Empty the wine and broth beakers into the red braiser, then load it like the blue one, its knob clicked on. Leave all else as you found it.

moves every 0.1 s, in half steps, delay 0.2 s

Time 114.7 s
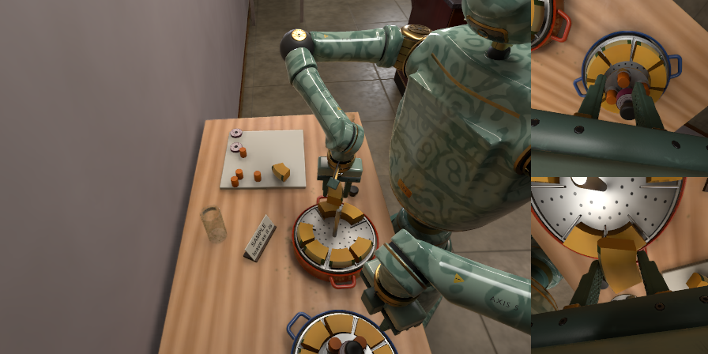C548 R538688389500600500401500510046e511610449 L540668303500600500532500405036e604601271

R558530439498488498500
R540536458498490500500
R519524479
hold
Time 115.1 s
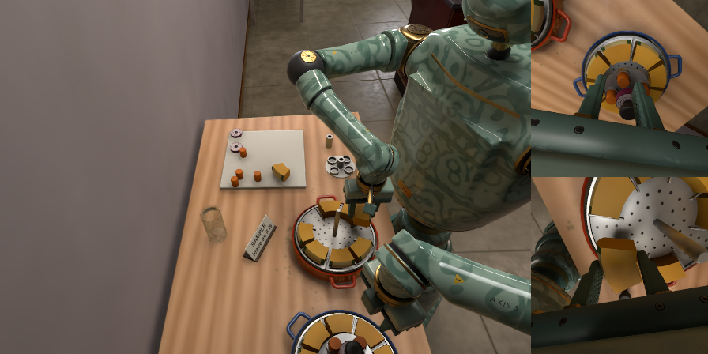C548 R550692376499600500400499500046e514613434 L540668303500600500532500405036e604601271

hold
hold
R500500502
hold
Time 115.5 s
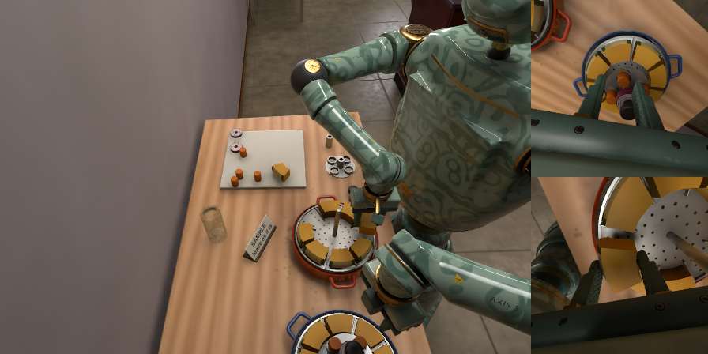C548 R553695373499600500400499498046e515616430 L540668303500600500532500405036e604601271

R500510502500500498500
R500526502
R500538502
R502536502
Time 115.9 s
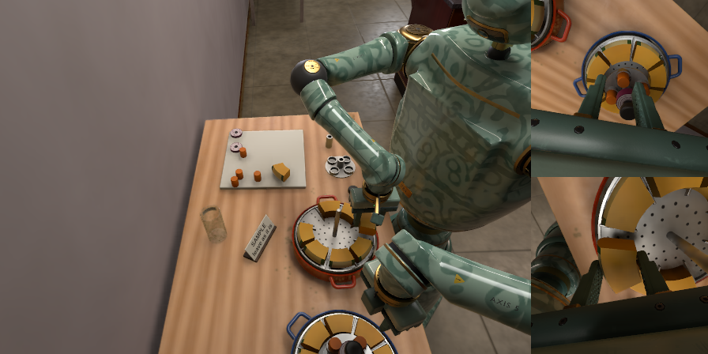C548 R553697373500600500400500498046e515618431 L540668303500600500532500405036e604601271

R502530502
R500522500
R500512500
hold
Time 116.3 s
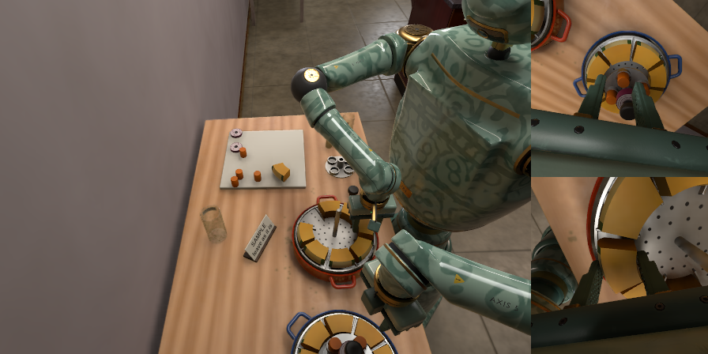C548 R553703373500600500400500498046e516622430 L540668303500600500532500405036e604601271

R502502502
hold
hold
R500500502500498500512
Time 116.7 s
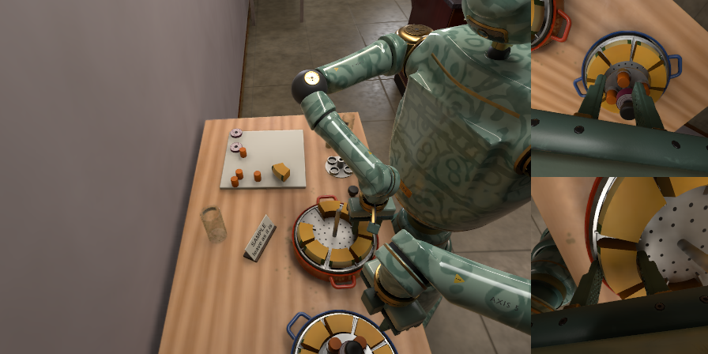C548 R553705373500600500400500498046e516623430 L540668303500600500532500405036e604601271

R500498500
R500496500500500500500
R500492500
R500474502
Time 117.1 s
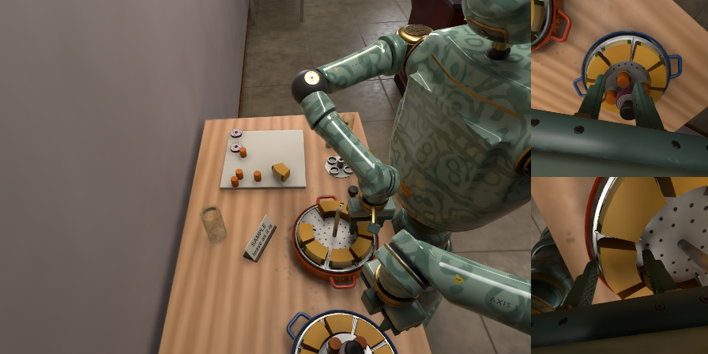C548 R553705373500600500400500497058e516623430 L540668303500600500532500405036e604601271

R500454502
R492448511500496500500
R480456525500492500504
R459470549500486500500
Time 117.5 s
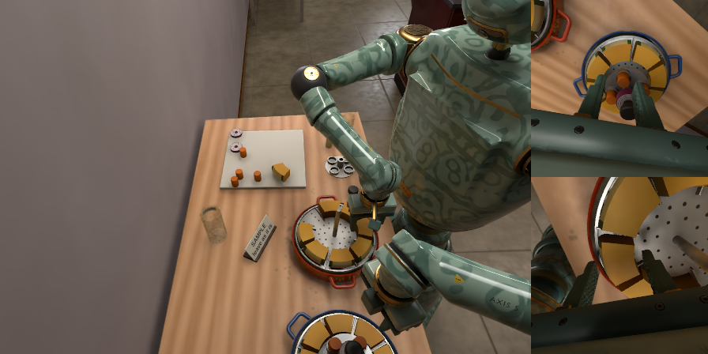C548 R552700373500600499400500497058e515619431 L540668303500600500532500405036e604601271

R441484567500482500500
R433494579500482500500
R431498583500482500500
R430502583502480500500
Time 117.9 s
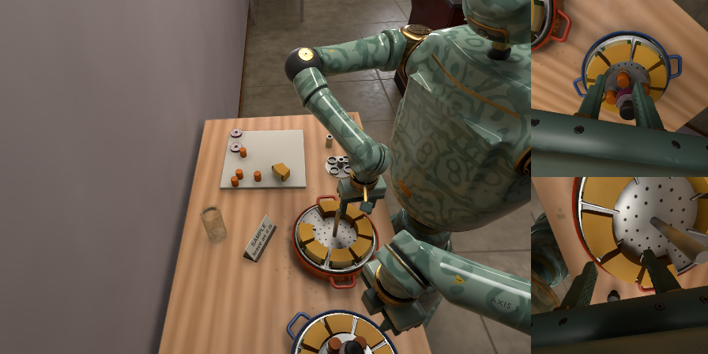C548 R543693385500600499401500486062e511611448 L540668303500600500532500405036e604601271

R430504583502480500500
R429506581502480500500
R431506581502480500500
R429506581500480502500
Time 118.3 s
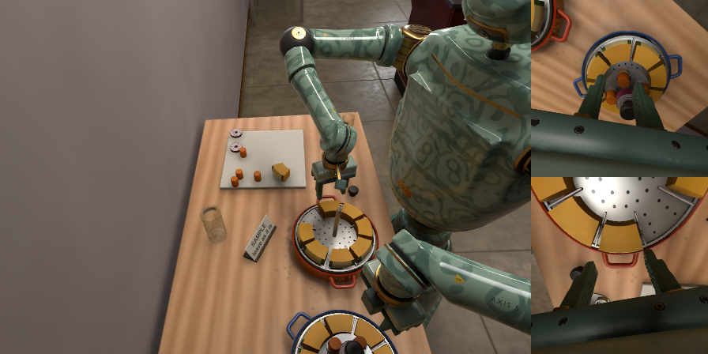C548 R528694402500600499404500473062e510608468 L540668303500600500532500405036e604601271

R431508583500482502500
R431508583500480500500
R429510581502480500500
R429514579500480502500e523512561
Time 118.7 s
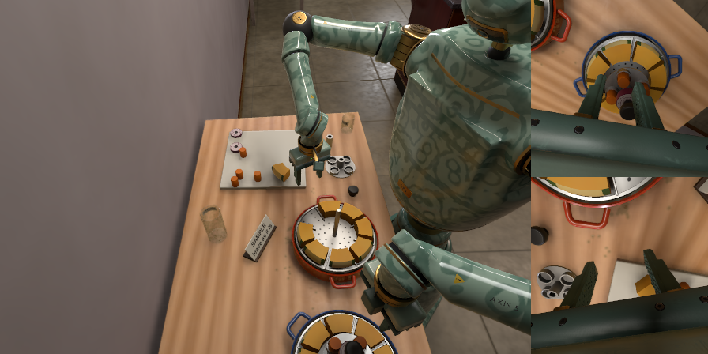C548 R515695417500600499408499461062e513606482 L540668303500600500532500405036e604601271

R435518576500482502500e523528557
R447520565502484500500e519534546
R460518546502488500500e512522527
R480512525
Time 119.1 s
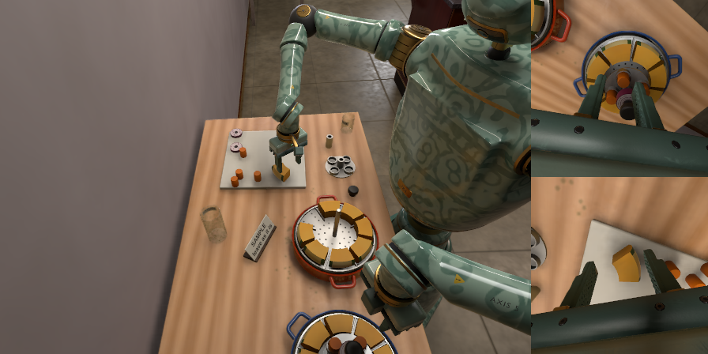C548 R500698434500600499415499448062e518609496 L540668303500600500532500405036e604602271

R495504509500498502500
L502500500
hold
R500504500500500500496
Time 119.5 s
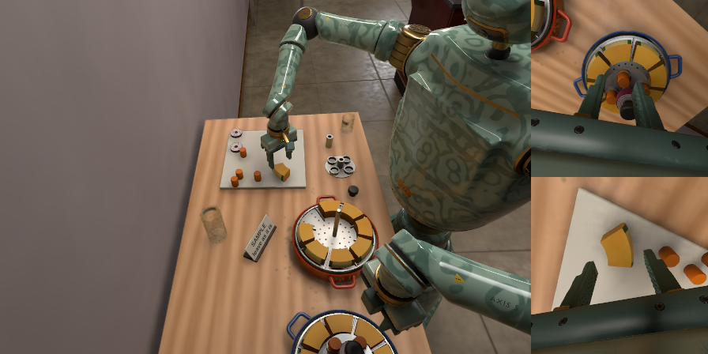C548 R495701441500600499418500443062e520612500 L540668303500600500532500405036e604601271

R500522498
R499544496500500500497
R502554498
R500550500500500502496
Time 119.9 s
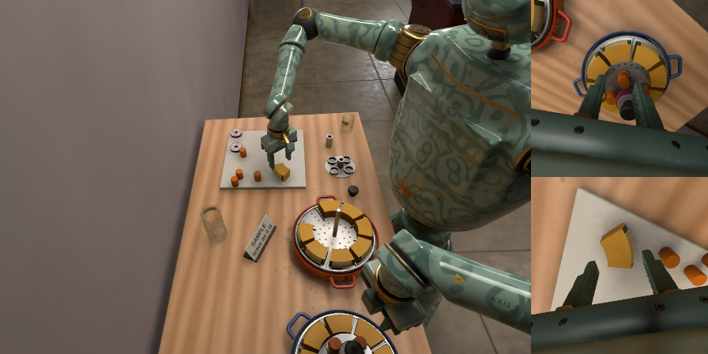C548 R494703440500600499418499443058e520613499 L540668303500600500532500405036e604601271

R502534500
R500518500500500500496
R502508500
R500502500498500500496
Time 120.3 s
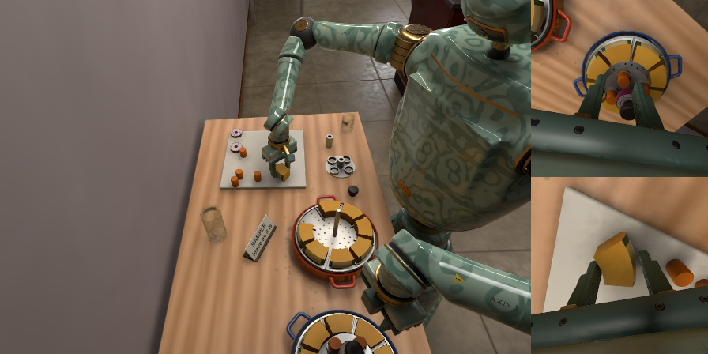C548 R494713440499600500418499443051e518618497 L540668303500600500532500405036e604601271

hold
R500500500500500500496
hold
R500496500
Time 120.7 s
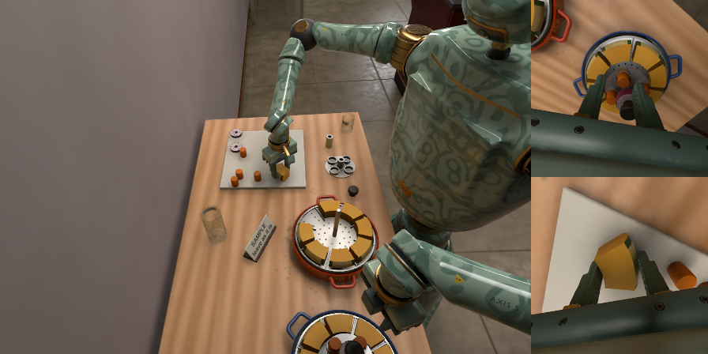C548 R494714440499600499418499443046e518619496 L540668303500600500532500405036e604601271

R500476500500504500500
R502454498500508500500
R508446485500518500500
R514452472500530500500
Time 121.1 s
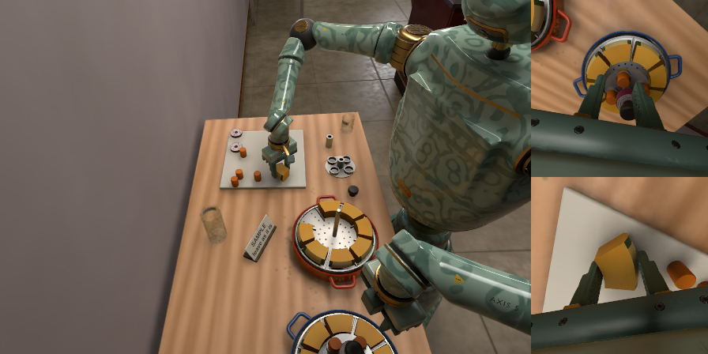C548 R494712440500600500417499444046e518618497 L540668303500600500532500405036e604601271

R518464457500536500500
R519474451500538500500
R523480448500538500500
R524482446500538500500
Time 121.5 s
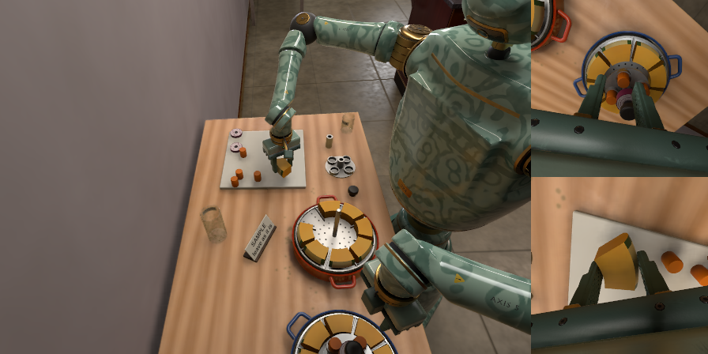C548 R497702435499600499408499461046e518614496 L540668303500600500532500405036e604601271

R524484444500538500500
R524486444500538500500
R522486444498538500500
R524486446498538500500e487500455
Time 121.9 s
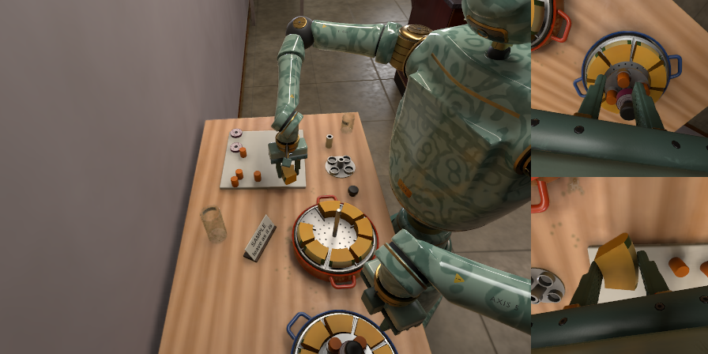C548 R501699423500600500401500488046e514614488 L540668303500600500532500405036e604601271

R524486446500538500500
R524486444500538500500
R522488444498538500500
R522490444498538500500
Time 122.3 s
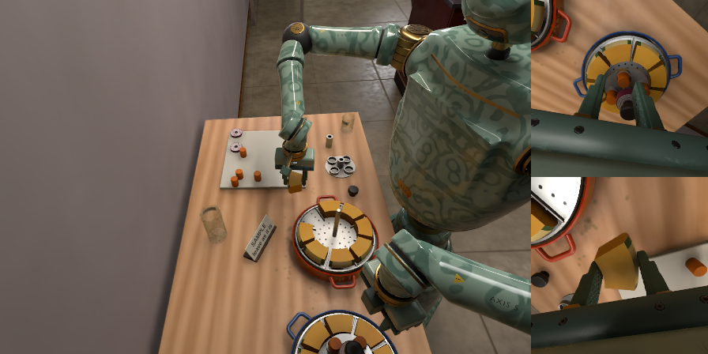C548 R506696412500600500401500516046e512615479 L540668303500600500532500405036e604601271

R522492444500538500500
R524492444500538500500
R524496444500538500500
R525500448498536500500
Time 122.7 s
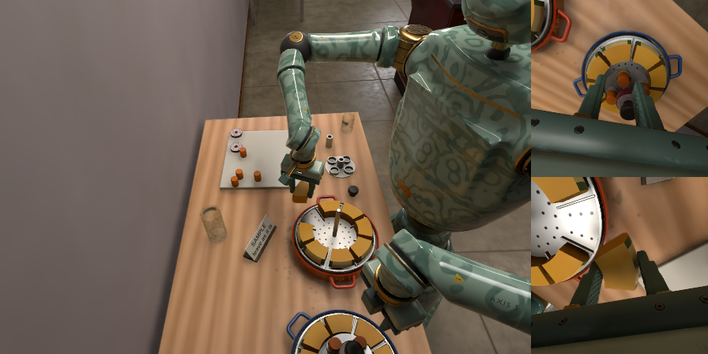C548 R511694400500600499409500542046e510616469 L540668303500600500532500405036e604601271

R520504457498530500500
R513506468500524500500
R510504482500514500500
R503500493
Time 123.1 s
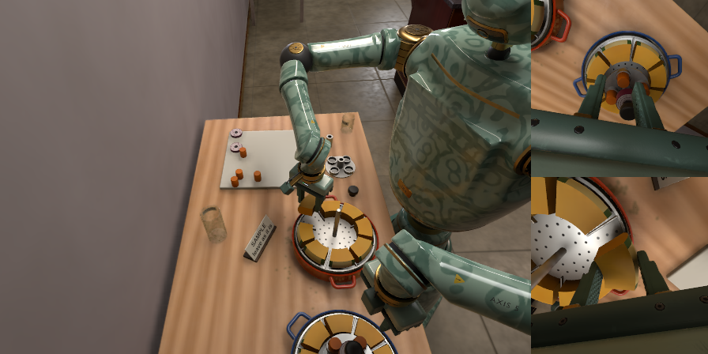C548 R516694388500600499425501566046e510620457 L540668303500600500532500405036e604601271

hold
hold
R502518502500498500500
R504536501
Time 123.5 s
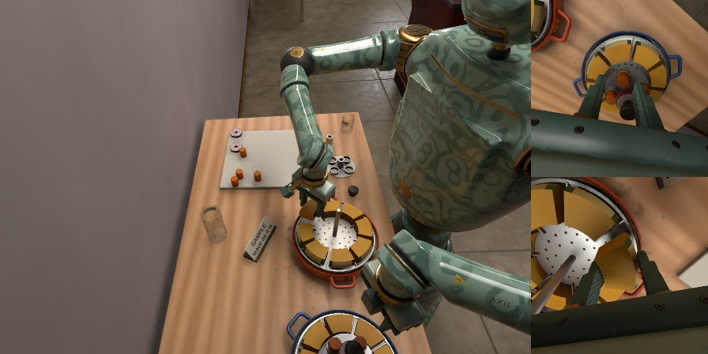C548 R516695386500600499427501569046e510620456 L540668303500600500532500405036e604601271

R502540502500498500500
R500532502
R502524502
R502518502
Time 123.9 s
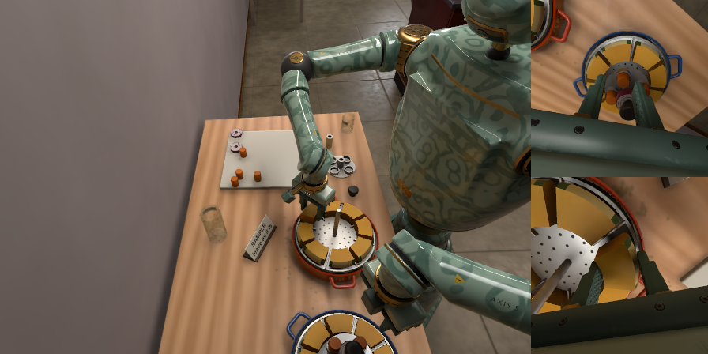C548 R516701386500600499427501568046e510624456 L540668303500600500532500405036e604601271

R500508500
R500502500
hold
hold
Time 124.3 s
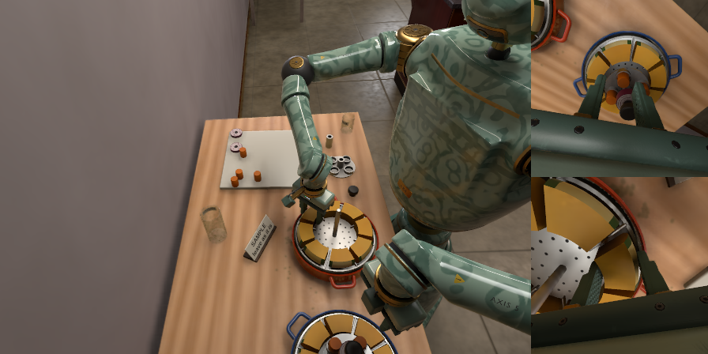C548 R517705386500600499427501568046e510627455 L540668303500600500532500405036e604601271

R500498500500500500512
hold
R500496500
R502492502
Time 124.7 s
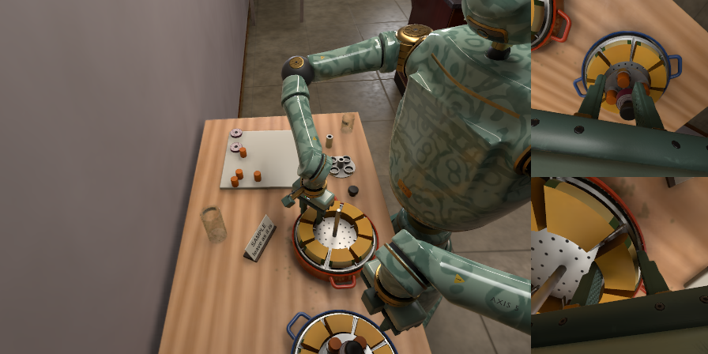C548 R516705386500600499427501568058e510626455 L540668303500600500532500405036e604601271

R502472502
R501452504
R505448518504500497500
R512456539509502493496
